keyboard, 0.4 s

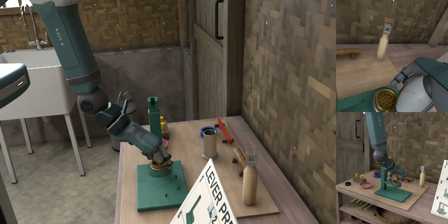R -55 475 720, 28 91 30, 73 0 -68, 40, tips 15 9 124, 15 85 126, 6 44 74. Base. Camera 584, -3 42 91, 100 7 0

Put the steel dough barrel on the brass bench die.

> r29 thumb 1 0 0
